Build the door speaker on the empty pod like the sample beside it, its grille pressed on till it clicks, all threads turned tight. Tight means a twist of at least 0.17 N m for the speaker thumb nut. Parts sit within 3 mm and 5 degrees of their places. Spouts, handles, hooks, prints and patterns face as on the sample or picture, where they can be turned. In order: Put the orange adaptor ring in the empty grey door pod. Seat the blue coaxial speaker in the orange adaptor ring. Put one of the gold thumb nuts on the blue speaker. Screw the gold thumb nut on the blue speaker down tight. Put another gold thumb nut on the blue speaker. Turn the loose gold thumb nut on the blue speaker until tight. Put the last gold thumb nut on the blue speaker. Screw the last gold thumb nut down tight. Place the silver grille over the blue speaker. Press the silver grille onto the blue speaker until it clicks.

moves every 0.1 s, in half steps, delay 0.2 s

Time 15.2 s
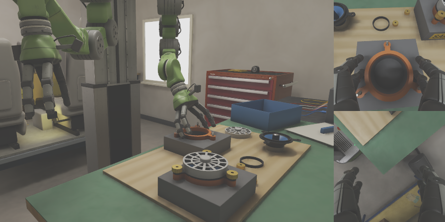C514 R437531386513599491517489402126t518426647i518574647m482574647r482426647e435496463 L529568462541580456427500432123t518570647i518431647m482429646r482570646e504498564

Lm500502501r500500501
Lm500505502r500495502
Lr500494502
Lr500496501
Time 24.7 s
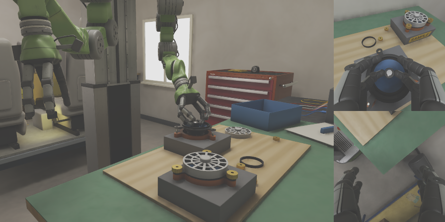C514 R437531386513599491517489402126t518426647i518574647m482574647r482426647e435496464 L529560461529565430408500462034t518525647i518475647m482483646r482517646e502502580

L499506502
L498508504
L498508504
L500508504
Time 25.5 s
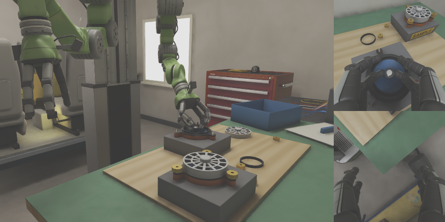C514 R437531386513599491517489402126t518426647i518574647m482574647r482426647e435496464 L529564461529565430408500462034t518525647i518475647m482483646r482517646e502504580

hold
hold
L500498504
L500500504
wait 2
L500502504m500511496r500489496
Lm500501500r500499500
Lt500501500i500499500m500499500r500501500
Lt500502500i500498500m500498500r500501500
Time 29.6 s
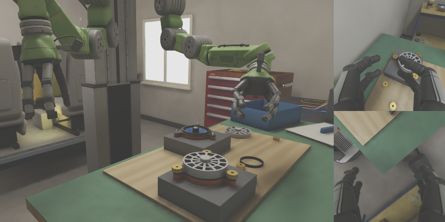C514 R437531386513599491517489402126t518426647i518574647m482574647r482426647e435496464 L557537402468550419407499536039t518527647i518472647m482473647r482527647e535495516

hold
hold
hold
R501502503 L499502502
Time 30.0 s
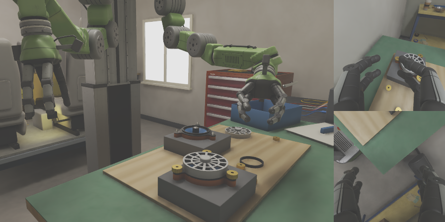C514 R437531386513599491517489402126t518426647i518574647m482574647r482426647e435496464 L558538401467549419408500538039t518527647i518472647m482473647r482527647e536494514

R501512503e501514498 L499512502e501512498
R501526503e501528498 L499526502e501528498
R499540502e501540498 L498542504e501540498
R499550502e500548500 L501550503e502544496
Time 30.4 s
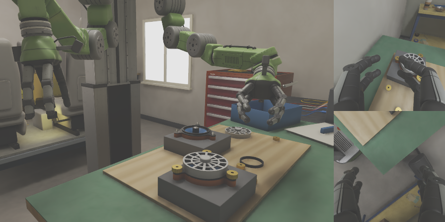C514 R437533386513599492517489402126t518426647i518574647m482574647r482426647e435499464 L558540400467549419407500538039t518527647i518472647m482473647r482527647e536497514

R499552502e500552500 L501552503e504546497
R500546504e501550498 L501548503e501548498
R500542504e501548498 L498544504e501546498
R500546504e501548498 L498546504e501546498
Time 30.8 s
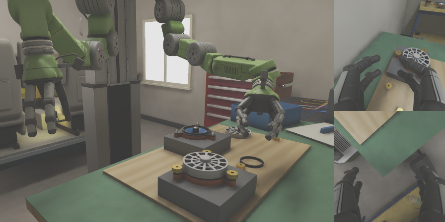C514 R437543386513599492517489402126t518426647i518574647m482574647r482426647e435509464 L558550400467549419407500538039t518527647i518472647m482473647r482527647e536507514

R499546502e501548498 L500546504e501546498
R499544502e501546498 L501544503e501546498
R501544503e501546498 L501544503e501546498
R501544503e501546498 L499542502e501546498
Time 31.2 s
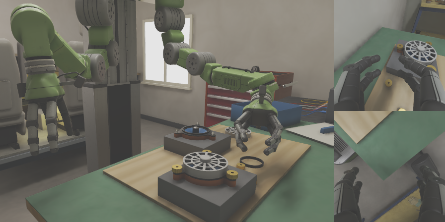C514 R437553386513599491517489402126t518426647i518574647m482574647r482426647e435519464 L558560400467549419407500538039t518527647i518472647m482473647r482527647e536516514

R501538503e501544498 L498538504e500544500
R498528504e499536497 L498530504e500540500
R498514504e499522497 L501514503e500524500
L501502503
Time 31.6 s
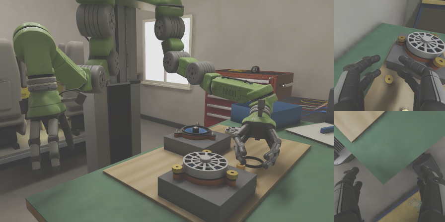C514 R437562386513599491517489402126t518426647i518574647m482574647r482426647e435527464 L558569400467549419407500538039t518527647i518472647m482473647r482527647e536526514

hold
R501500503
hold
hold
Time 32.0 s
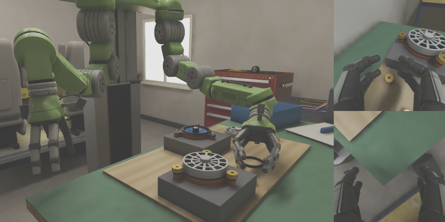C514 R437563386513599491517489402126t518426647i518574647m482574647r482426647e435528464 L558570400467549419407500538039t518527647i518472647m482473647r482527647e536527514

L499504502
L499512502497500501500
L499520502
L501524503
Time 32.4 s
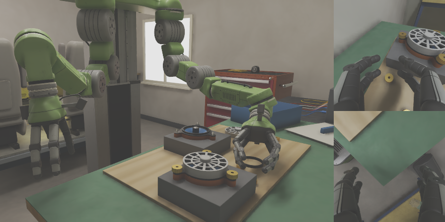C514 R437563386513599491517489402126t518426647i518574647m482574647r482426647e435528464 L558571400467549419407500538039t518527647i518472647m482473647r482527647e536527514

L501524503
L500522504
L498518504
L498514504
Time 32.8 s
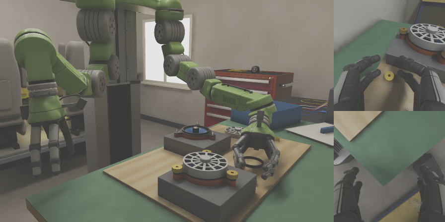C514 R437563386513599491517489402126t518426647i518574647m482574647r482426647e435528464 L558576400467548419407500538039t518527647i518472647m482473647r482527647e537528513

L499508502
hold
hold
hold
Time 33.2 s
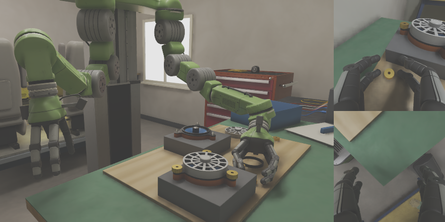C514 R437563386513599491517489402126t518426647i518574647m482574647r482426647e435528464 L558579400467548419407500538038t518527647i518472647m482473647r482527647e537529513

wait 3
L499496502
hold
hold
Li500501500m500501500r500499500
L498500504t500494500i500507500m500506500r500493500
L498504504t500489500i500512500m500512500r500488500
Lt500491500i500509500m500509500r500492500
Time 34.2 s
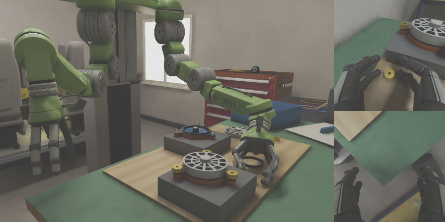C514 R437563386513599491517489402126t518426647i518574647m482574647r482426647e435528464 L558579400467548419407500538038t518527646i518473647m482473647r482527647e537529513

Lt500496499i500507498m500507498r500493498
Lt500494498i500510496m500511496r500489496
Lt500493497i500512495m500514495r500486495
Lr500487495
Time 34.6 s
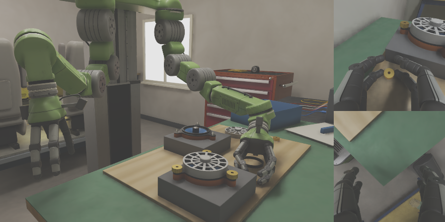C514 R437563386513599491517489402126t518426647i518574647m482574647r482426647e435528464 L558579400467548419407500538016t518516646i518485645m482482646r482518646e537529513

hold
hold
R499494502 L501494503
R499484502e501486498 L501484503e504484497
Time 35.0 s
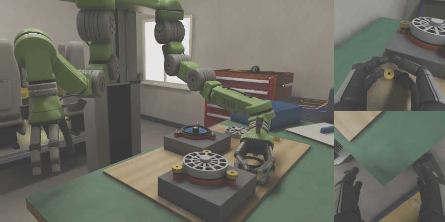C514 R437563386513599491517489402126t518426647i518574647m482574647r482426647e435528464 L558579400467548419407500538000t518510643i518494642m482483646r482517646e537529513

R501470503e500472500 L500470504e504470497
R500456504e500458500 L500456504e502454496
R500448504e501450498 L500446504e501450498
R498438504e499442497 L499436502e501446498
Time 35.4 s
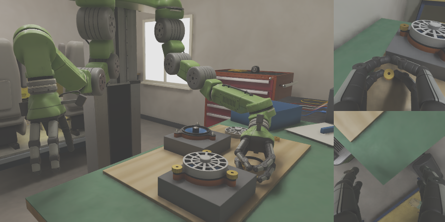C514 R437559386513599491517489402126t518426647i518574647m482574647r482426647e435523464 L558575400467548419407500538000t518510643i518494642m482482646r482517646e537524513

R499440502e500446496 L498440504e501448498
R499446502e499450497 L498448504e501450498
R501450503e501452498 L500452504e502452496
R501450503e501452498 L501448503e502450496
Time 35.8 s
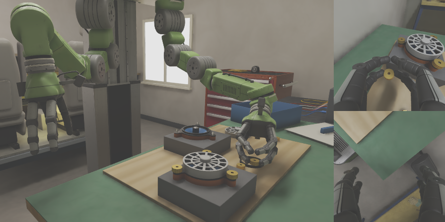C514 R437547386513599491517489402126t518426647i518574647m482574647r482426647e435512463 L558563400467548419407500538000t518510643i518494642m482482646r482517646e537513513

R500452504e501454498 L501452503e502452496
R500456504e500456500 L498456504e502454496
R500454504e501456498 L498454504e502454496
R499458502e501458498 L498456504e502454496
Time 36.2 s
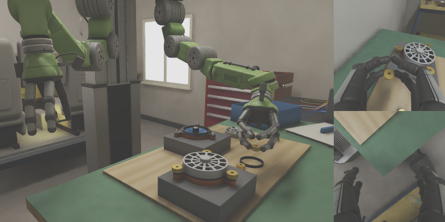C514 R437537386513599491517489402126t518426647i518574647m482574647r482426647e435502464 L558554400467548419407500538000t518510643i518494642m482482646r482517646e537504513

R499468502e501464498 L501466503e505458496
R501482503e500480500 Le505474496
R501492503 L501492503
hold
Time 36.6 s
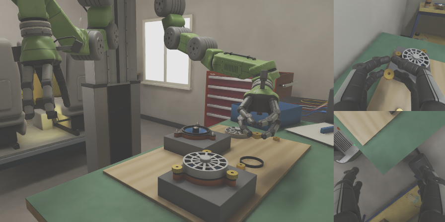C514 R437530386513599492517489402126t518426647i518574647m482574647r482426647e435495464 L558546400467548419407500538000t518510643i518494642m482482646r482517646e537496513

hold
hold
L498484508
R500498504 L493474517500496500500
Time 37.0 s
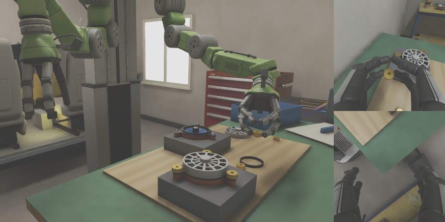C514 R437530386513599492517489402126t518426647i518574647m482574647r482426647e435495464 L558546400467548419407500538000t518510643i518494642m482482646r482517646e537496513

L485476540500486500500
L476488566500474500500
Re501498498 L466494588500466500500e417562612
L460496599500462500500e409556623
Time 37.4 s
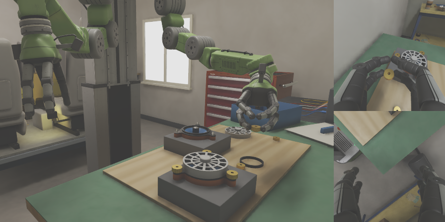C514 R437530386513599492517490402126t518426647i518574647m482574647r482426647e435495464 L557543405472549417405500532000t518510643i518494642m482482646r482517646e529501524

L458498607497458501500
L459500610497456501500
L460508608500458500500
L462512604500458500500
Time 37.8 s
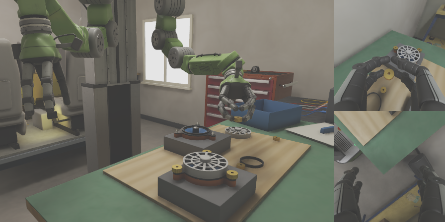C514 R437530387513599492517490402126t518426647i518574647m482574647r482426647e435495464 L550542425497549413400500504000t518510643i518494642m482482646r482517646e511509550

L468528589500464500500
L474544570498472499500
L483552545498482499500
L489554528498490499500
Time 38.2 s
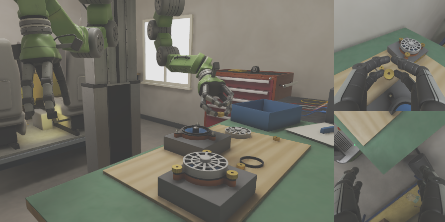C514 R437530387513599492517489402126t518426647i518574647m482574647r482426647e435495464 L543548446522549416403500475000t518510643i518494642m482482646r482517646e501506570

L495544513
L498536508500498500500
L498520504
hold
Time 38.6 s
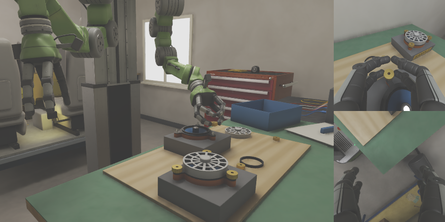C514 R437530386513599491517489402126t518426647i518574647m482574647r482426647e435495464 L541557450526548416405500470000t518510643i518494642m482482646r482517646e500508573

hold
hold
L501502503
L499508502
L499510502
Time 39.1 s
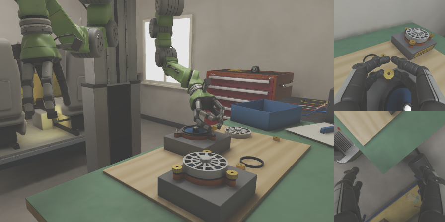C514 R437530386513599491517489402126t518426647i518574647m482574647r482426647e435495464 L541558450526548416405500470000t518510643i518494642m482482646r482517646e500508573

L499510502
L501510503
L501510503
hold
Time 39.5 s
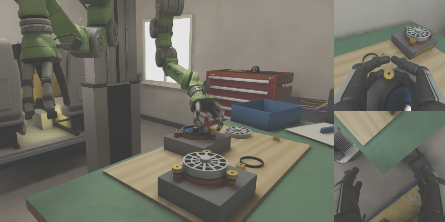C514 R437530386513599491517489402126t518426647i518574647m482574647r482426647e435495464 L541561450526548417405500470000t518510643i518494642m482482646r482517646e500509572

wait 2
Lt500501500i500498501m500511496r500489496
Lt500505502i500492503m500505498r500495499
Lt500510503i500486504m500498500r500503500
Lt500511503i500485504m500495501r500505501
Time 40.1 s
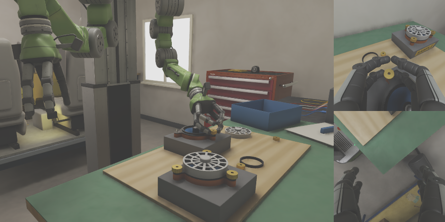C514 R437530386513599491517489402126t518426647i518574647m482574647r482426647e435495464 L541562450526548416405500470001t518511643i518494642m482483646r482517646e500509572

Lm500495500r500505500
hold
Lm500499500
hold
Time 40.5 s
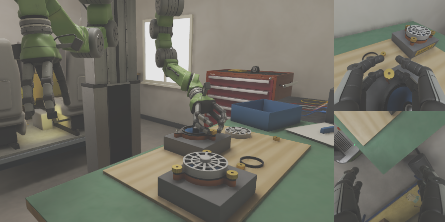C514 R437530386513599491517489402126t518426647i518574647m482574647r482426647e435495464 L541562450526548417405500470027t518522647i518479646m482478647r482522646e500509572

hold
Lr500499500
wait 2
L499482502505500503500
L498466504512498507500
L499462502533496518500
L498472504557494529500
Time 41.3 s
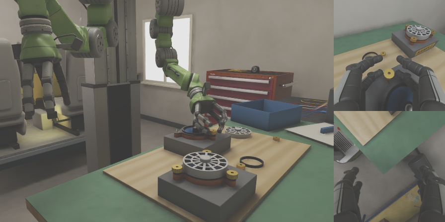C514 R437530386513599491517489402126t518426647i518574647m482574647r482426647e435495464 L541559450526551418405500470028t518522647i518478647m482478647r482522646e500507572

L498482504571492533500
L497494505574490535500
L496502507575488534500e545462370
Re500500500 L497504510574488531500e549474363
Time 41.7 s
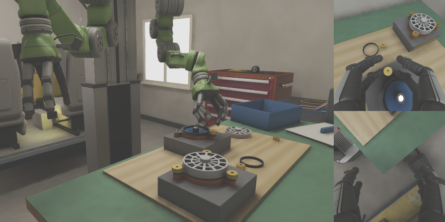C514 R437530387513599491517489402126t518426647i518574647m482574647r482426647e435495464 L540556451516582445407494464029t518522647i518478647m482478647r482522646e506499555

L497508510572490527500e549466363
L498512508565490523500e544456372
L498514508551492519500e537460393
Re500498500 L498518508536494513500e526482426
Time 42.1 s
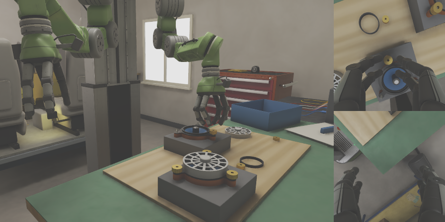C514 R437530386513599491517489402126t518426647i518574647m482574647r482426647e435494464 L539559454500600492411496454029t518522647i518478647m482478647r482522646e515492529

L498516508521496507500e517496452
L499510506510498503500
hold
hold
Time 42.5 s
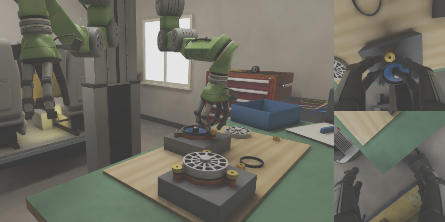C514 R437530386513599491517489402126t518426647i518574647m482574647r482426647e435494464 L539562455492599515413500450029t518522647i518478647m482478647r482522646e519489518

hold
hold
hold
hold
